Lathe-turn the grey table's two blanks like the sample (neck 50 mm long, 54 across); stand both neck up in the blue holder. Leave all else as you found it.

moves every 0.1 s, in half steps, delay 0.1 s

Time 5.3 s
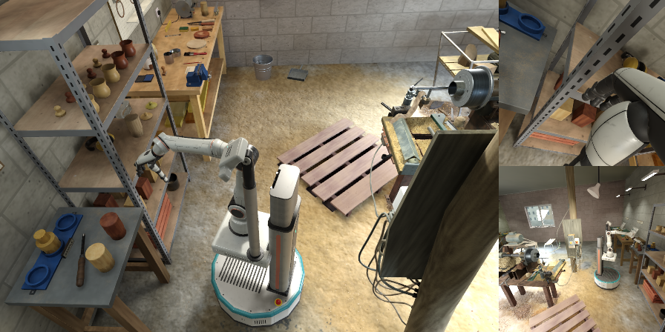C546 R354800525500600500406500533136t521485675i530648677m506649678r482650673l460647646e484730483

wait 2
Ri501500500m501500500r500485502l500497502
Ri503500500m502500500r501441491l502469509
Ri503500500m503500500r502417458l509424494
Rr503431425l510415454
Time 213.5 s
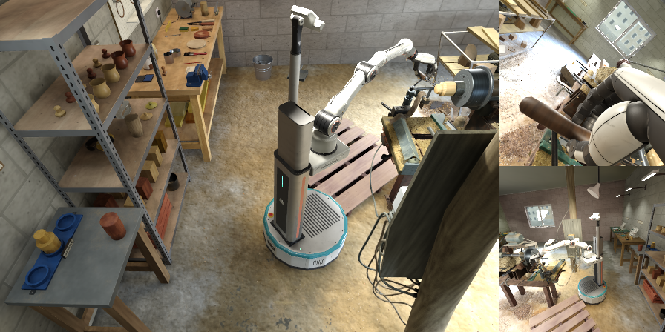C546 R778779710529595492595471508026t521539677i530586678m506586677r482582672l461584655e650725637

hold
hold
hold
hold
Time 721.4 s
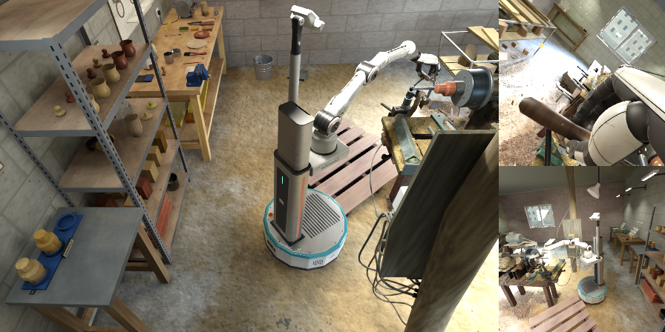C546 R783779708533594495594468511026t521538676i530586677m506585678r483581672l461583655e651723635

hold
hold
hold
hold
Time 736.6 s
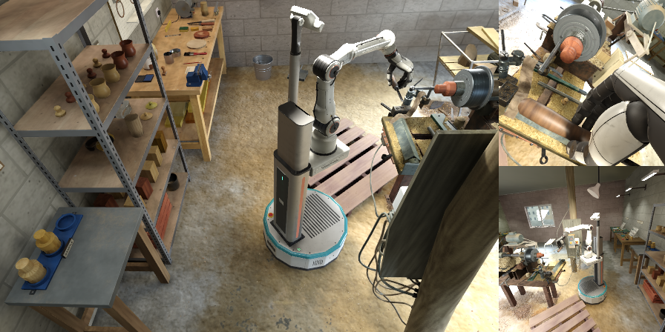C546 R699745638500600501599500487026t520538676i531585678m506585678r482581673l461583655e580681576

hold
R498498501
hold
hold
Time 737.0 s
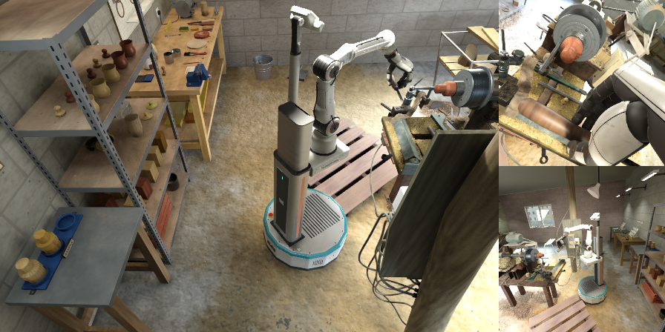C546 R699745638500600501599500487026t520538676i531585678m506585678r482581673l461583655e580681576

hold
Rt500528492
hold
hold
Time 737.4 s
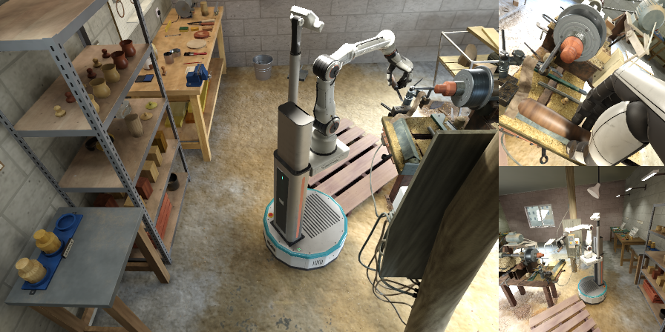C546 R699745638500600501599500487026t521538677i531585678m506585678r482581673l461583655e580681576

B497499496
B491498488
R498498496 B485496480
B480495473
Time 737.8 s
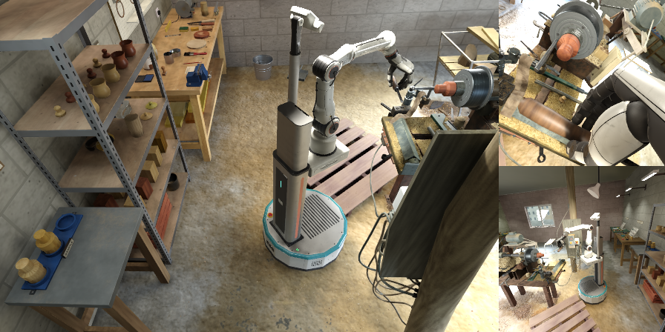C546 R699745634500600501599500484026t521538677i531585678m506585678r482581673l461583655e579681575

B475494465
B470493458
B465492452
B460492446
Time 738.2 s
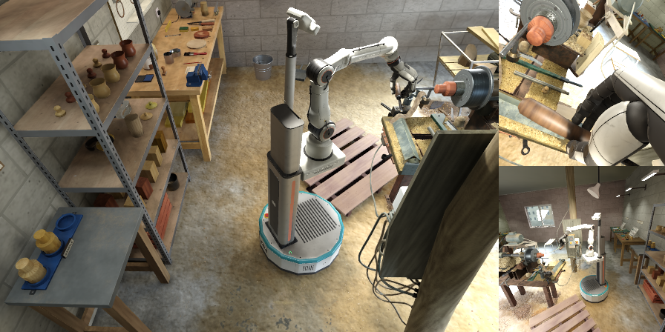C546 R696745611500600501596500473026t521538677i531585678m506585678r482581673l461583655e571681568

B457491440
B453491434
Rt501528492i499489497r501494498 B449490429
B446490426
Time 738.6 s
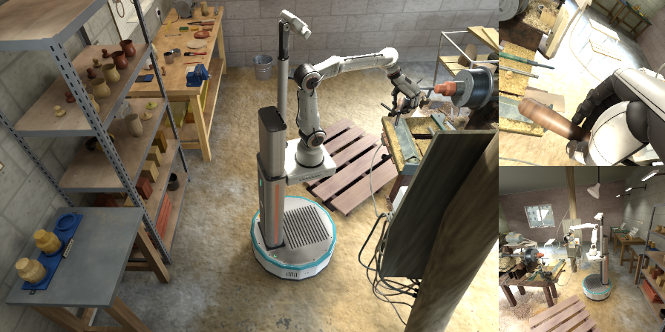C546 R685745576500600501589500455026t521538677i531585678m506585678r482581673l461583655e555681557

B444489423
B443489422
B441489419
B440489418
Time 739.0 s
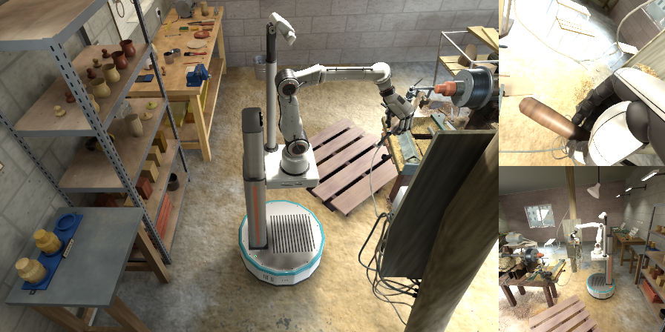C546 R658745530501600501574500433026t522538677i530586678m506585678r482580673l461583655e526681545

B439489416
B441489419
B441489419
B443489422
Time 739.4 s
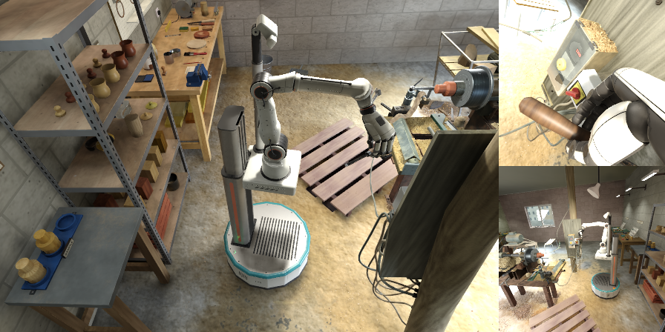C546 R623745495501600501555500417026t522538677i530586678m506585678r482580673l461583655e499681543

B446490425
B448490428
B451490432
B454491437
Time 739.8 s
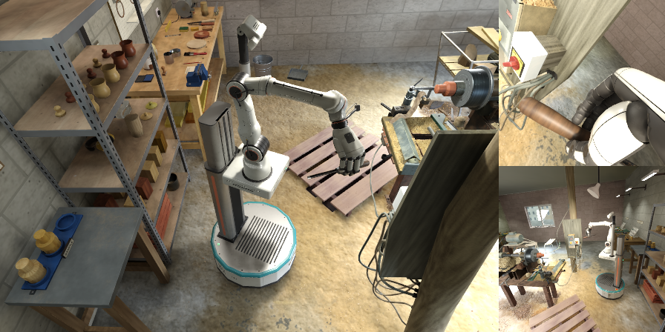C546 R586745472501600501535500407026t522538677i530586678m506585678r482580673l461583655e475681547

B459492443
B463492449
R502498499498500501500 B468493455
B472494461
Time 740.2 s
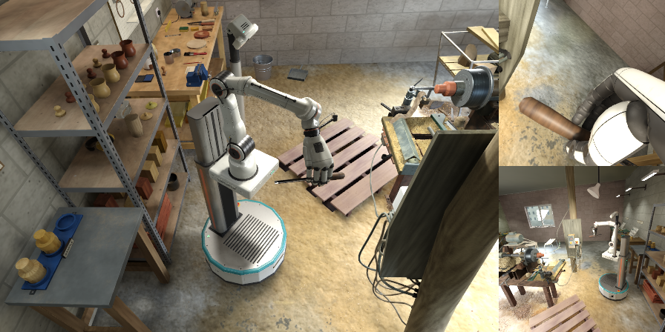C546 R559745462502600500522500402026t522538677i530586678m506585678r482580673l461583655e462681551

B478495469
B484495477
B489497484
B494499492
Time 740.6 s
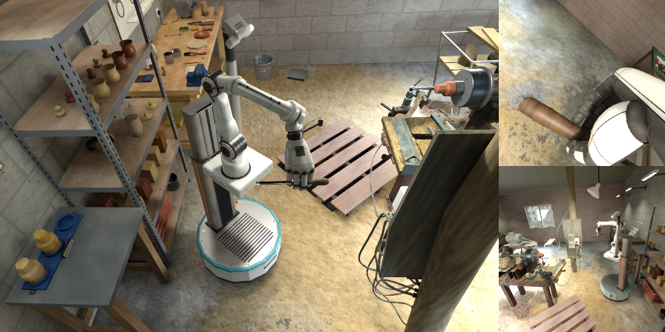C546 R542745458502600500513499401026t522538677i530586678m506585678r482580673l461583655e452681556

B499500496
B503500495
R499500498 B506499489
B509499483
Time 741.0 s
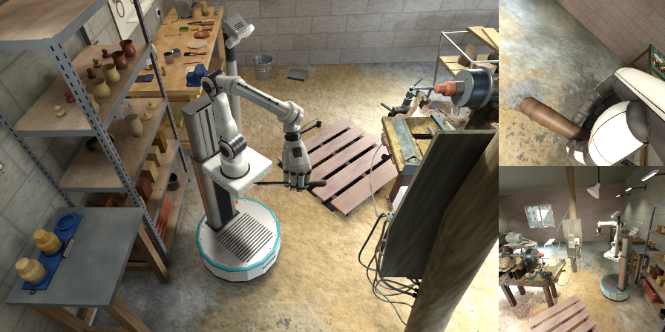C546 R541745456502600499511499401026t522538677i530586678m506585678r482580673l461583655e452681556

B512499477
B514499472
B516499466
Ri499488496r501496498 B519499461
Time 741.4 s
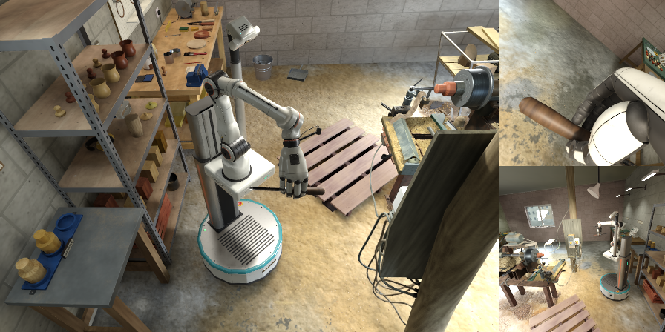C546 R535745444501600499502499400026t522538677i530586678m506585678r482580673l461583655e456681551

B522498456
B524498451
B526497446
B529497442
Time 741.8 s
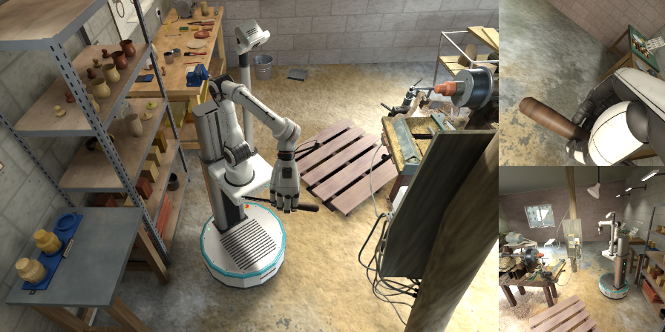C546 R525745425501600499487499401026t522538677i530585678m506585678r483581673l461583655e462681543

B531497438
B532497434
B534496430
B536496427
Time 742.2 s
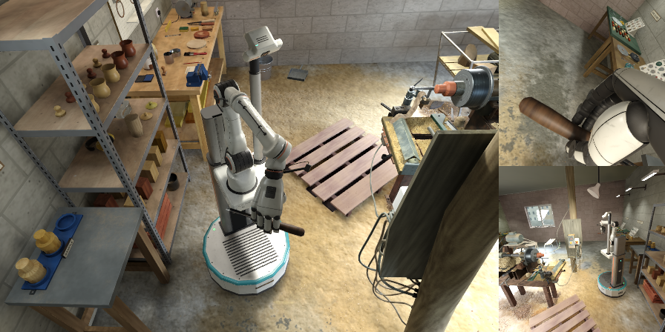C546 R506745402501600499468499405026t522538677i530585678m506585678r483581673l461583655e468681530

B537496425
B538496423
B539495419
B540495417
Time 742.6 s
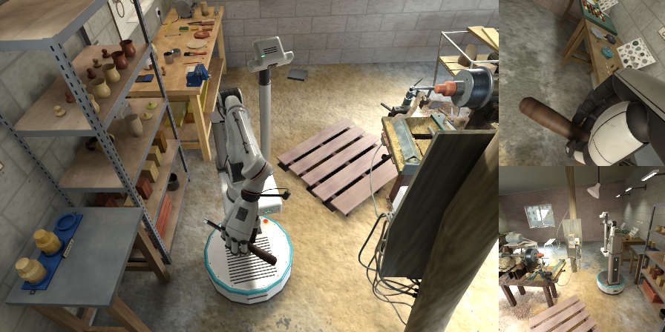C546 R482745383501600499449499414026t522538677i530585678m506585678r483581673l461583655e471681518

B541495416
B542495415
B542495415
B541495416
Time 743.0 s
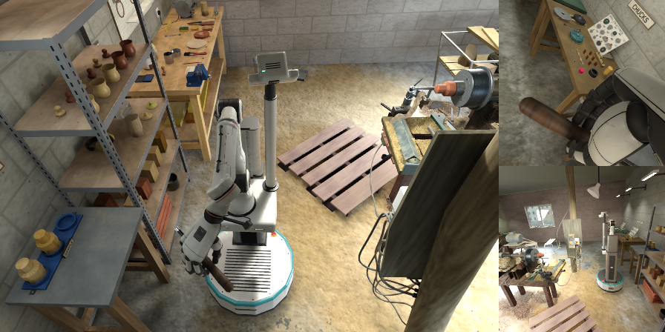C546 R447745366501600499429499430026t522538677i530585678m506585678r483581673l461583655e471681500

B541495416
B541495416
B541495417
B540495418
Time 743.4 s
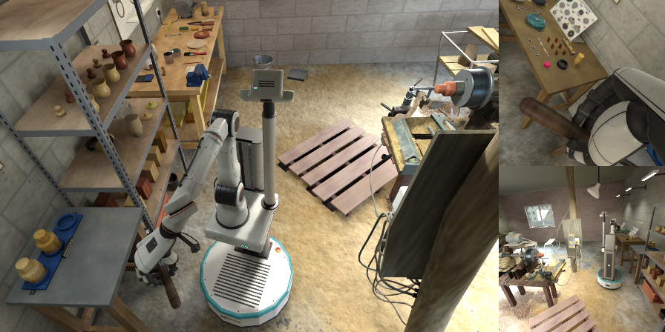C546 R405745359500600499412500453026t522538677i530585678m506585678r483581673l461583655e465681479

B539495419
B538495421
B537496426
B536496428
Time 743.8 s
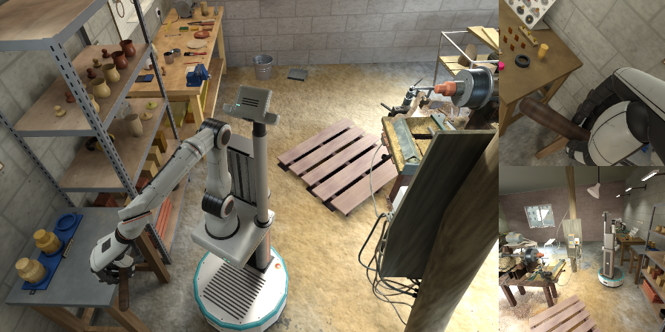C546 R374745362500600499404500473026t522538677i530585678m506585678r483581673l461583655e459681468

B534496430
B532497434
B530497438
B528497442
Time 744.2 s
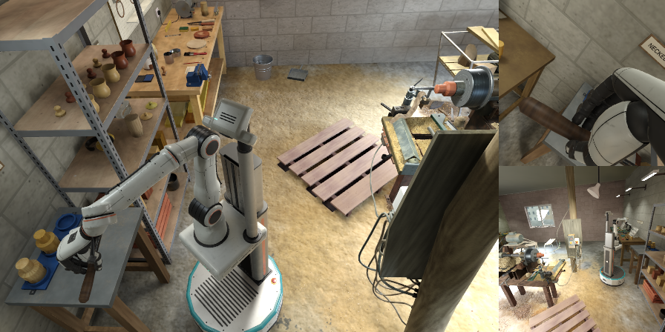C546 R341745372500600499400500496026t522538677i530585678m506585678r483581673l461583655e447681454

B526497446
B524498450
B522499456
B519499462
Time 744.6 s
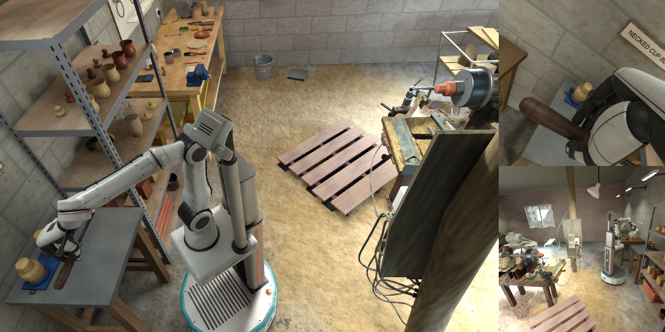C546 R321745383499600499401500511026t522538677i530585678m506585678r483581673l461583655e438681448

B517499466
B514499471
B511499477
B508499483
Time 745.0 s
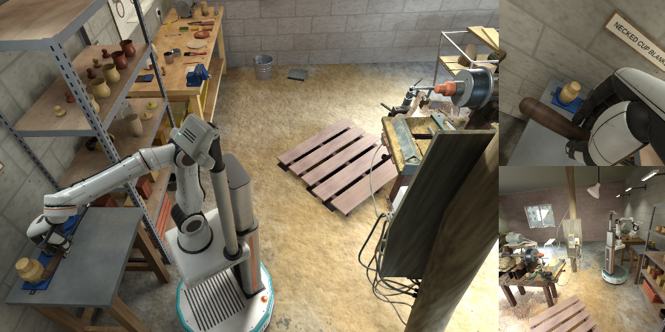C546 R311745390499600499402500519026t522538677i530585678m506585678r483581673l461583655e434681445

B506500488
hold
hold
hold
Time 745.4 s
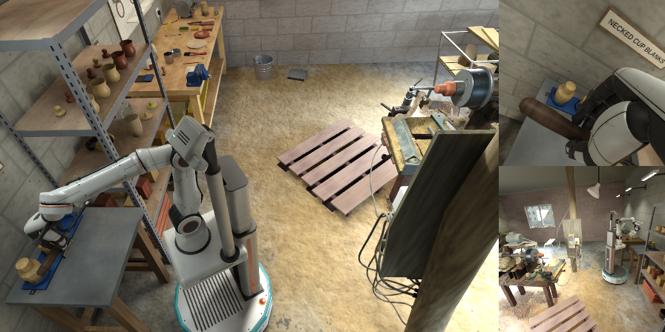C546 R308745393499600499402500522026t522538677i530585678m506585678r483581673l461583655e431681444

hold
hold
hold
hold
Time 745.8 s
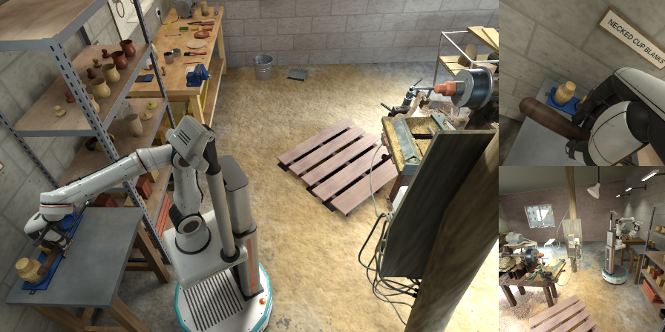C546 R308745393499600499402499522026t522538677i530585678m506585678r483581673l461583655e431681444

hold
R496514506504496503500
R490532512506490508500
R483550515508486512500
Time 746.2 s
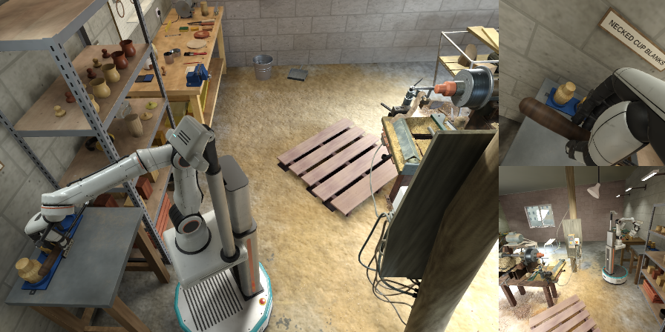C546 R307747394498600500402498520026t522538677i530585678m506585678r483580673l461583655e432681444

R479558520509484513500
R478564523511484512500
R480564522508484512500
R479564520505484511500
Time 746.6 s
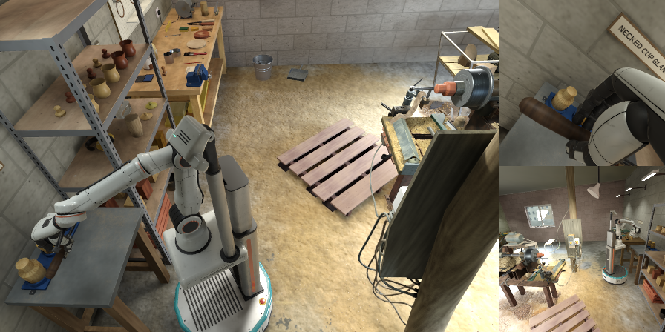C546 R301762399487599507401487505026t522538677i530585678m506585678r483580673l461583655e433681444

R478562523505484509500
R478562523504486507500
R476564523504486507500
R476564523501486506500
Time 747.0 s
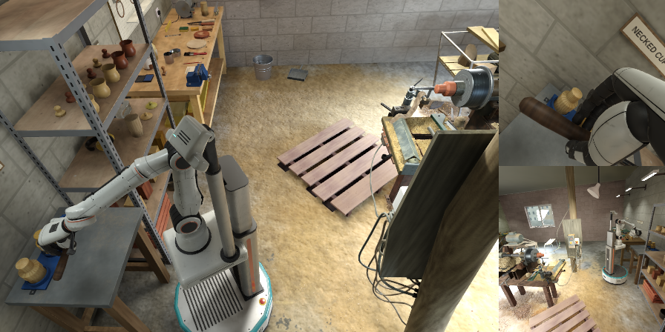C546 R296776403482598508402482493026t522538677i530585678m506585678r483580673l461583655e429681441

R477562525499486503500
R475562526498486501500
R475562526496488502500
R475562526494488501500
